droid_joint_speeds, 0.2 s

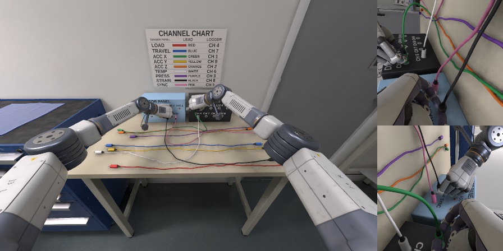R joints 86 13 -71 44 101 -48 -93, 812 -33 98, 73 8 -67, -11 99 0, 3, tips 20 33 107, 19 57 108, 7 45 63, -10 43 56, -22 41 51. L joints 87 25 -88 51 115 -36 -94, 819 128 44, 74 2 -67, -3 100 -1, 2, tips 19 -34 107, 18 -58 108, 7 -45 63, -10 -43 56, -22 -42 51. Torso joints 553. Base. Head 0 34. Camera 137 -1 434, 83 0 -55, 0 -100 0

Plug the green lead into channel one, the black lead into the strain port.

[0.00, 0.00, 0.00, 0.00, 0.00, 0.00, 0.00, 1.00, 0.000, 0.000, 0.000, 0.000, 0.000, 0.000, 0.000, 0.000, 0.000, 0.000, 0.000, 0.000, 0.000, 0.000, 0.000, 0.00, 0.00, 0.00, 0.00, 0.00, 0.00, 0.00, 1.00, 0.000, 0.042, 0.032, -0.010, -0.040, 0.037, 0.000, 0.000, 0.000, 0.000, 0.000, 0.000, 0.000, 0.000, 0.000, 0.000, 0.000, 0.000, 0.00, 0.00, 0.00]
